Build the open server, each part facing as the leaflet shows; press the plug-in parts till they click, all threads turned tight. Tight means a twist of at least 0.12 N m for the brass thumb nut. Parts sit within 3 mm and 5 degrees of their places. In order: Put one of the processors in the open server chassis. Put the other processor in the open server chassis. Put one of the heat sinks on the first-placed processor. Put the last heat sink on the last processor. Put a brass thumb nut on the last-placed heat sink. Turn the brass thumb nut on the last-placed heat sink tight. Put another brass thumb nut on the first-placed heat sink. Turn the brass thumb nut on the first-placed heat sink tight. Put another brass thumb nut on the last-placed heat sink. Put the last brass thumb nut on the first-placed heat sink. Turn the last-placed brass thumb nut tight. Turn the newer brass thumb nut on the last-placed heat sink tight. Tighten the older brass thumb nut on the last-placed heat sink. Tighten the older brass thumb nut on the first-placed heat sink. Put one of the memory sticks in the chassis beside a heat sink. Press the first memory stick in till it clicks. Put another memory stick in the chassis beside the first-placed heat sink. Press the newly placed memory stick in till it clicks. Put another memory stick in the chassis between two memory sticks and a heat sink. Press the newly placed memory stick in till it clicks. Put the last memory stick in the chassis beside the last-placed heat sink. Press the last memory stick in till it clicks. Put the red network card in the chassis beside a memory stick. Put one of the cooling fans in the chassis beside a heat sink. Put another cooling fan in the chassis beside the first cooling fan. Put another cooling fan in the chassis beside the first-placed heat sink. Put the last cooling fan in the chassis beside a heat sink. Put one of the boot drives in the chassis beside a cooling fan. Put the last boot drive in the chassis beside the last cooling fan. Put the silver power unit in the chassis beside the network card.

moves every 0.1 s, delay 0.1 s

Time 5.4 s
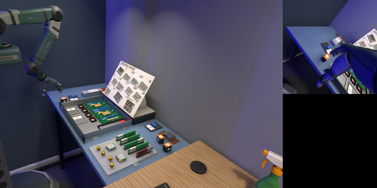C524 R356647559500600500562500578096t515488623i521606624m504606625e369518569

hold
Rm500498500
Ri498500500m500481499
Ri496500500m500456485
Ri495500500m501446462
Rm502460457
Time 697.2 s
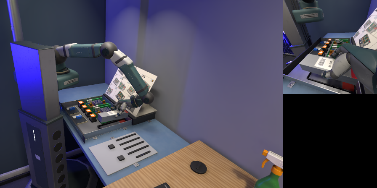C524 R472652511438568461445498584032t513514624i514577625m506545563e460558523

R501498501
hold
R500498501500500499500
hold
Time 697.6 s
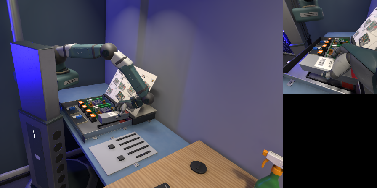C524 R473653511439569461445499584032t513514624i514577625m506545563e460558523

hold
hold
hold
R501507499501500503500
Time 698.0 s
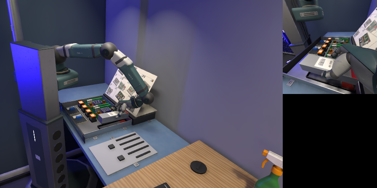C524 R473652511439569461445499584032t513514624i514577625m506545563e460558523

R501515499501501506500
R500515499500501505500
R500509500500500502500
R500503501
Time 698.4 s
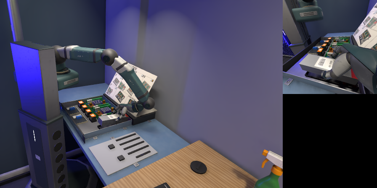C524 R473658511434565462446495584032t513514624i514577625m506545563e461567523

R501501501
R503499500
hold
R501499501499500499500
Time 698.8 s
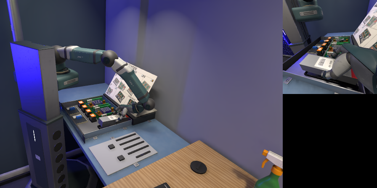C524 R473659511435565462446494584032t513514624i514577625m506545563e461569523

R500501501499500498500
R500501501499500498500
R499501501499500498500
R499502501499500498500
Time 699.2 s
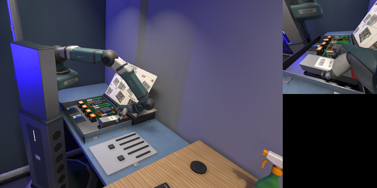C524 R473660511436567461446497584032t513514624i514577625m506545563e461567523

R499503500499500498500
R500504500
R500504500t504517498
R500504500
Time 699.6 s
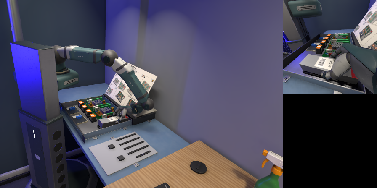C524 R473663511437567461446499584032t514514624i514577625m506545563e461568523

R500504500
R500502500
hold
hold
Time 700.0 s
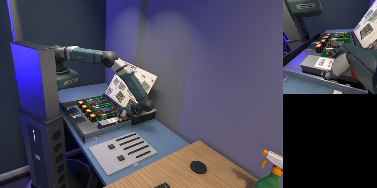C524 R473664511437567461446499584032t514514624i514577625m506545563e461570523

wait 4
Rt504525495i503476494
R500499501t505531493i504470492
R499503501
R499506501500500500500t505531493
R499509500
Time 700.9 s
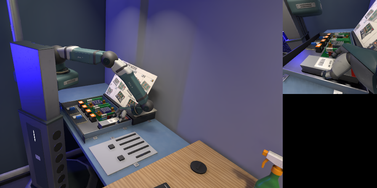C524 R473665511438568461446498584032t514514624i514577625m506545563e461570523

R498511501
R498512501t503531493i505470492
hold
hold
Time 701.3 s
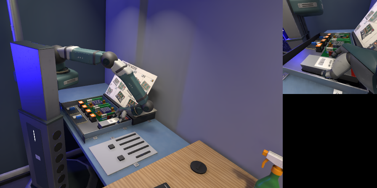C524 R473665510438569462445497584031t514516624i514579626m505545564e461571522

R498510504
R498506504
R499501504
R499500504
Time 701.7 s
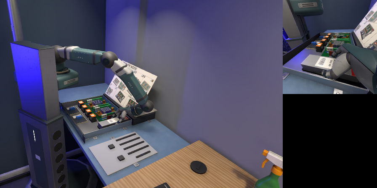C524 R473665510438569462446498584030t513517624i514579625m506545564e461570522

R499500504
hold
hold
R499502503t503522496i503475495
Rt501508499i501491499
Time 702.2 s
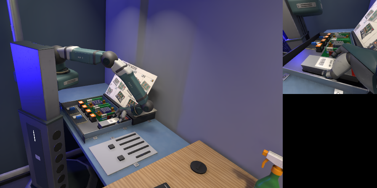C524 R473665510438568461446498584031t513516624i514579625m506545563e461570522

R499501503t500499500i500501500
Rt500498500i500504500
Rt500496500i500506500m500500501
Rt502490499i501510500m500499505
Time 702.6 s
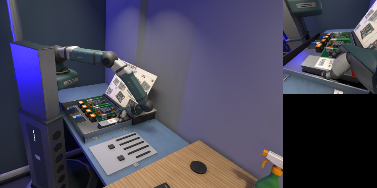C524 R473665511438568461446498584035t513513625i514581625m506545563e461570523

Rt502490499i501506500
R501501500t503490499i501502500m500500511
Rt503490499m501501510
Rt503490499m501501508
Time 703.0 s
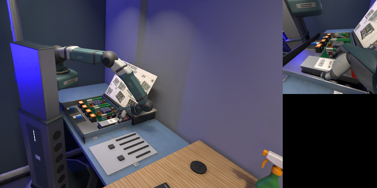C524 R473664511438568461446498584040t514510624i515588625m506543571e461570523

R501500499t502489499m500502507
R501494499
R500487499t499491499m500501502
R500482499m500499497
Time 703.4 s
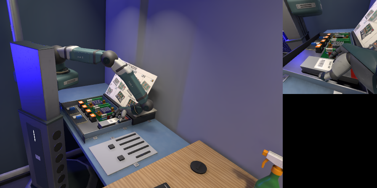C524 R473662511438568461446499584048t517503624i515588626m506545579e461567523

R500483499t499496500m500499496
R500489500t498504501
Rt498507501m500500498
hold
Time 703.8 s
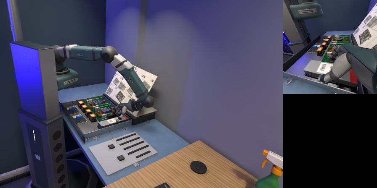C524 R473657511438568461446499584050t516501624i515588626m506544575e460563523

hold
Rt500502500
hold
hold
R490489503t500487500i500512500
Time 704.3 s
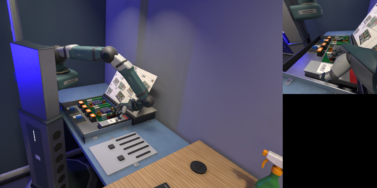C524 R473657511437567461446499584045t515506624i515588626m506544574e461563523

R480478506500499500500t500482498i501518498
R473468508t500485498i501514498
R469464509500499500500
R467461510500499500500
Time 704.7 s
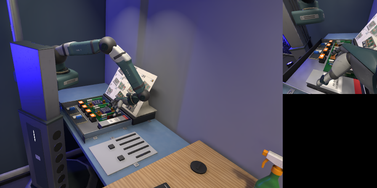C524 R463645515438568460445499583072t515488623i516606624m506544574e456545525

R467462510
R470466508500499501500
R476473506
R487485503
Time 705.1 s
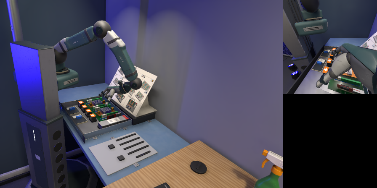C524 R450631519439568459443499582072t515488623i516606624m506544574e448527529

R496495501
hold
hold
hold
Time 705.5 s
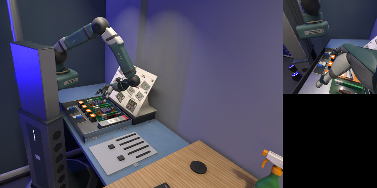C524 R449629519439567459443499582072t515488623i516606624m506544574e447526529

hold
R500500500
hold
hold
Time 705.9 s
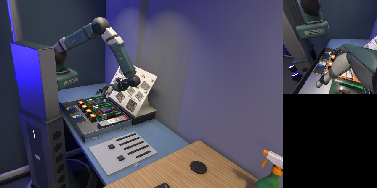C524 R449629519439567459443499582072t515488623i516606624m506544574e447526529

hold
hold
hold
hold
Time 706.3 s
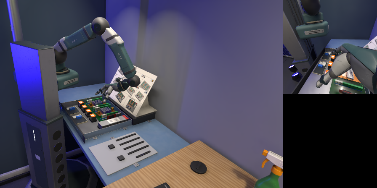C524 R449629519439567459443499582072t515488623i516606624m506544574e447526529

done
